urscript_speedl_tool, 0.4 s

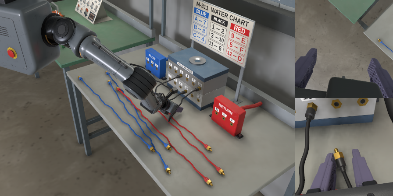R 151 959 1208, 58 61 53, 67 0 -74, 31. L -655 456 1771, 0 100 0, 90 0 -44, 94. Base. Camera 1771, -1 59 80, 100 1 0

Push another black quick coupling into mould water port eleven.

speedl(in_tool([-0.015, -0.002, 0.014, 0.01, 0.00, -0.01]), a=5) # right
rq_move(176) # right
speedl(in_tool([0.000, 0.000, 0.000, 0.00, 0.00, 0.00]), a=5) # left
rq_move(0) # left
set_base([0.000, 0.000, 0.000])
